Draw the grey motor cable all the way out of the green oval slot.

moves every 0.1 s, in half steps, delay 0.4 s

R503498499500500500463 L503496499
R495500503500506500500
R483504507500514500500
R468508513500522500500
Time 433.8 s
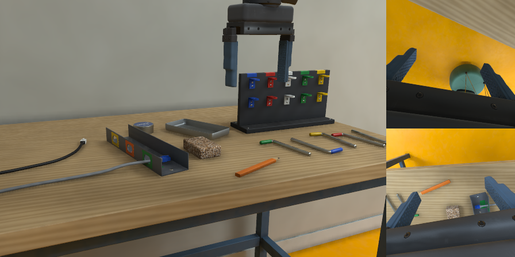C515 R529517408500600500415500448110e654479409 L389522344500600500585500552110e393484218

R458510520500530500500
R451514522502534501500
R453516523502536501500 L504496499
R451514520499536502500e439504506
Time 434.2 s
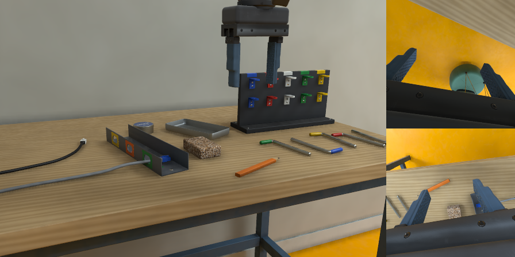C515 R526518409500600500411500454073e652479409 L389521344500600500585500552110e393484218

R453512521499536502500e440502504
R451514522502536501500
R451516522502536501500
R453516523502536501500
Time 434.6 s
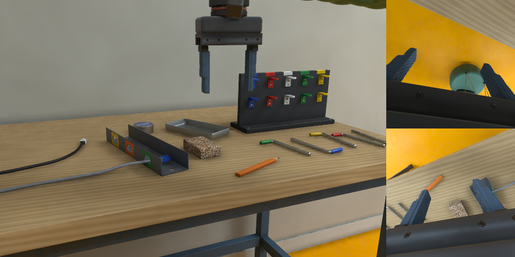C515 R515522414501600500402501479073e642480411 L389522344500600500585500552110e393484218

R453518523501536503500
R451520520501536503500
R453520521500536500500e434512497
R453520521500536500500e434508496
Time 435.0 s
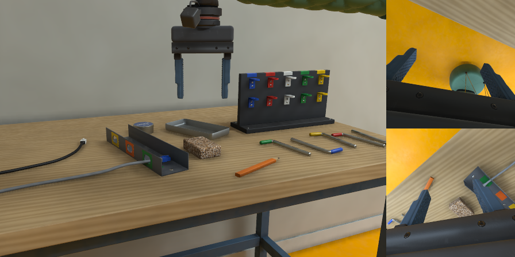C515 R503525419501600500400501507073e631479411 L389522344500600500585500552110e393484218

R454520519502534501500
R454522519502534501500
R453524521501536503500
R455526521501536503500
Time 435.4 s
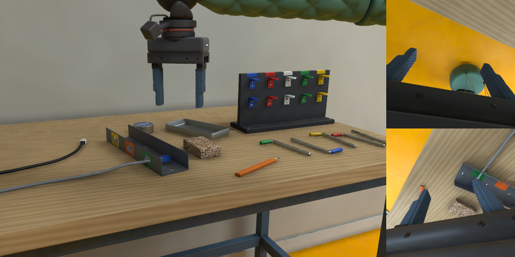C515 R492530424501600499406501534073e620481411 L389522344500600500585500552110e393484218

R458528520502536501500
R458528518500536500500e435522487
R461530517500534500500e435518485
R463530517502534501500
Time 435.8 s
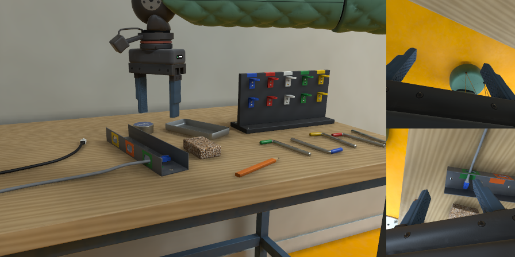C515 R481536429500600500419500559073e608483410 L389522344500600500585500552110e393484218

R466530514502532501500
R475526511501524503500
R485520508501518503500
R492510504502512501500
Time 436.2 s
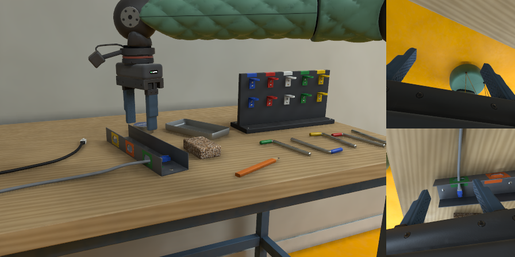C515 R471544433501600499438501579073e597486408 L389522344500600500585500552110e393484218

R498502499500504500500
hold
hold
hold
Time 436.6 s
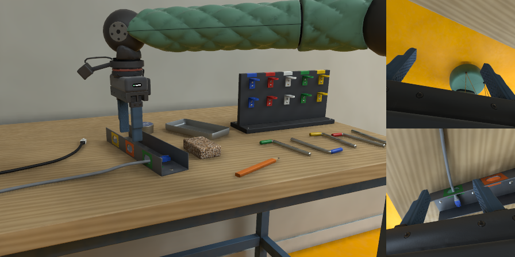C515 R466549436500600500453500588073e591489406 L389522344500600500585500552110e393484218

hold
R504496499
R507494498
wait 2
R503496499
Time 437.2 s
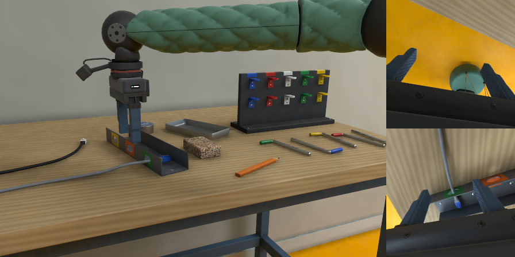C515 R465550436500600500454500589073e590489406 L389522344500600500585500552110e393484218

hold
R503498499500500500463
R507514498
R511534497
R511550497
R511554497e488532498
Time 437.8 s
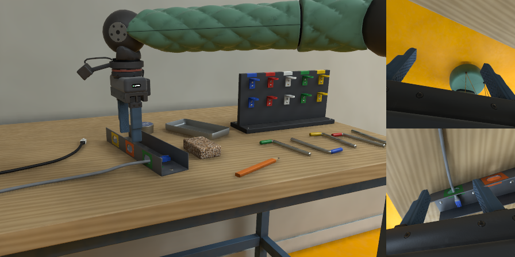C515 R466549436500600500454500589073e590489406 L389522344500600500585500552110e393484218

R509548499
R506536500
R505526497
R503514499
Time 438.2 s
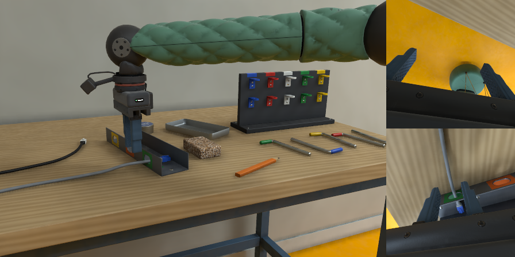C515 R467558435501600500454500589036e591493407 L389522344500600500585500552110e393484218

R503504499
hold
hold
R502496501500500500464
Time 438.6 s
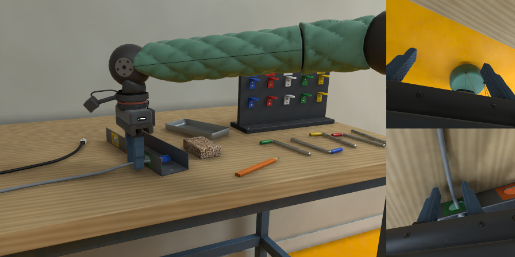C515 R468566435500600500454500589036e592497407 L389522344500600500585500552110e393484218

hold
hold
hold
hold
hold
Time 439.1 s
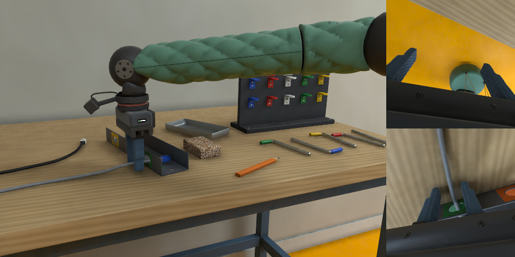C515 R468567435500600500454500589036e592498407 L389522344500600500585500552110e393484218

hold
R499492497
R493486496
R487486494
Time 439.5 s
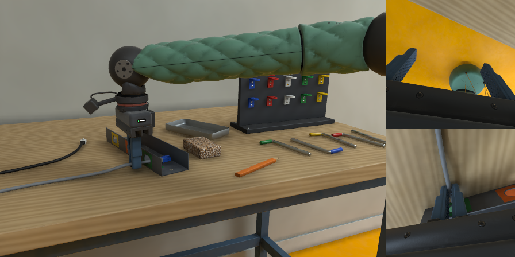C515 R468567435501600500454500589006e592498407 L389522344500600500585500552110e393484218

R486490491
R492494491
hold
hold
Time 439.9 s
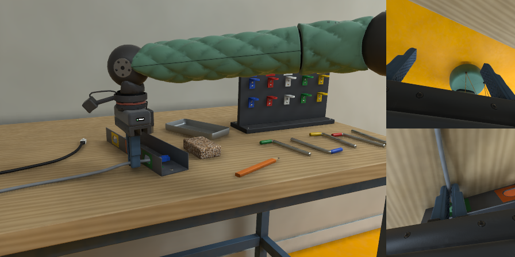C515 R467566435501600500454500589006e591497407 L389522344500600500585500552110e393484218

R494496494
R483496488
R478496484
R478496482
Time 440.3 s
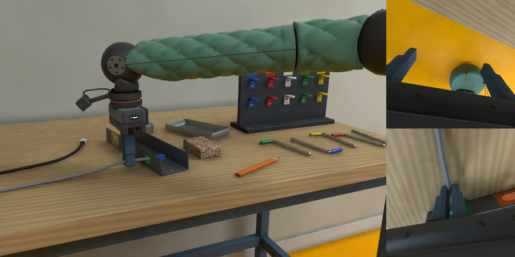C515 R465565434501600500454500589006e589497406 L389522344500600500585500552110e393484218

R480496483e459504485
R482496486e459506485
R482496484
R479498481
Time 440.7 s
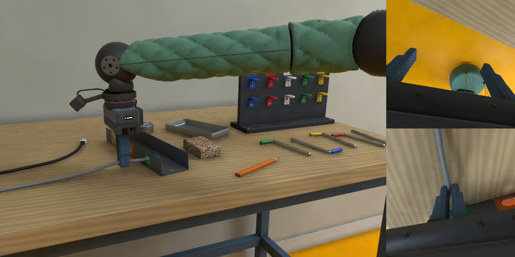C515 R461565432501600500454501589006e586497405 L389522344500600500585500552110e393484218

R473498481
R468500477
R465506472
R468508475
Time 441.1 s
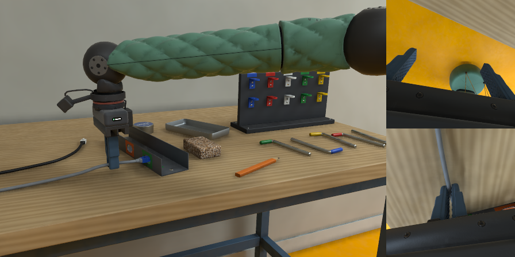C515 R456565428501600500454501589006e581497403 L389521344500600500585500552110e393484218

R476508482e457514478
R487506487501500503500
R494502492
hold
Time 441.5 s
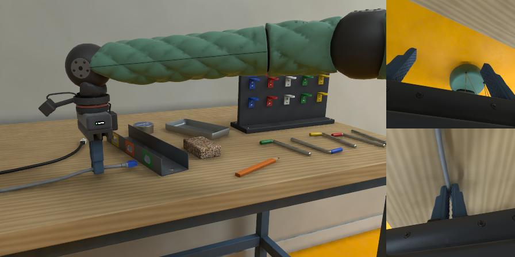C515 R449566423501600500454501589006e574498401 L389522344500600500585500552110e393484218

R503496499
hold
R503496499500500500540
R503496499500500500540
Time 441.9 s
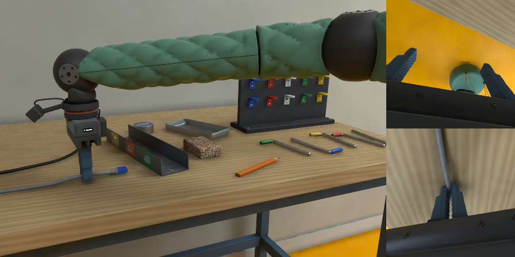C515 R445568420500600500454500589006e571499399 L389522344500600500585500552110e393484218

R503496499500500500540
R504498499500500500540
R504498499500500500526
hold
R503492499
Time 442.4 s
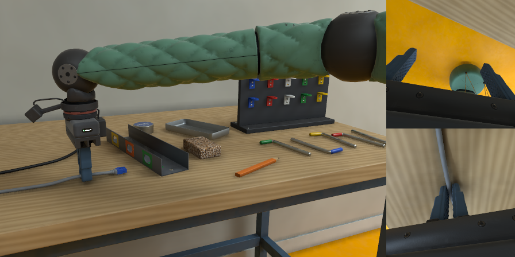C515 R445568420500600500454500589019e570499399 L389522344500600500585500552110e393484218

R503476499
R503456499
R501430498
R497410495e473468485
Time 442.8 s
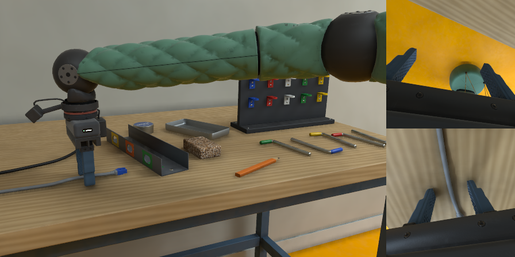C515 R445568420500600500454500589055e570499399 L389522344500600500585500552110e393484218

R494398492e468460481
R490398491e463462478
R492418491e467472479
R496446494e468486481
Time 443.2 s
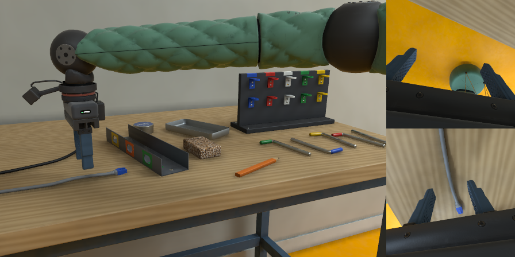C515 R444556420500600500454500589055e571495399 L389522344500600500585500552110e393484218

R499470497
hold
hold
hold
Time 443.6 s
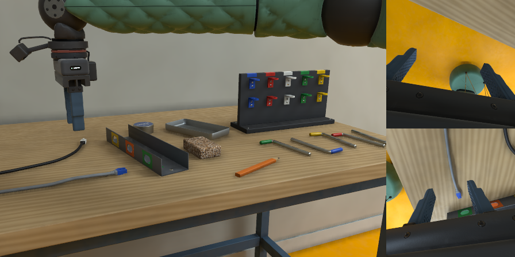C515 R442538418500600500454500589055e569484397 L389521344500600500585500552110e393484218

hold
hold
R503496497
hold
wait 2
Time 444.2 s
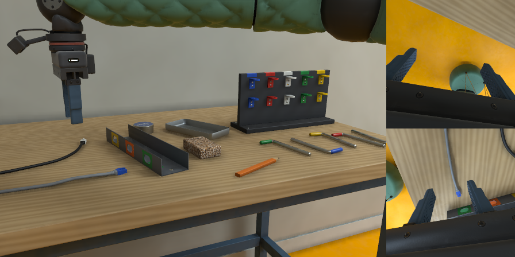C515 R442536418500600500454500589055e568482396 L389522344500600500585500552110e393484218

hold
hold
hold
hold
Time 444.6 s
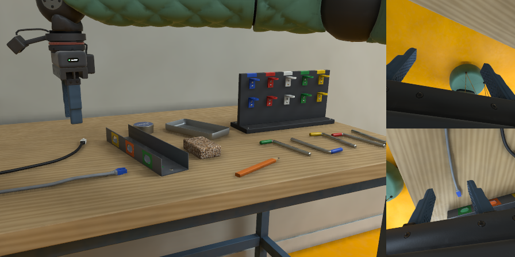C515 R442536418500600500454500589055e568482396 L389522344500600500585500552110e393484218

hold
hold
hold
hold
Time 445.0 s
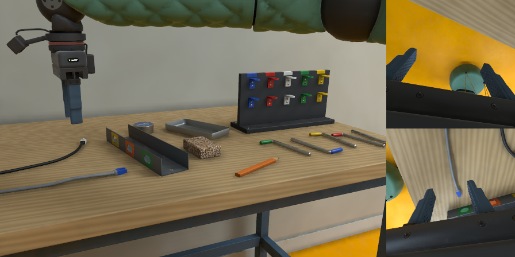C515 R442536418500600500454500589055e568482396 L389522344500600500585500552110e393484218

done
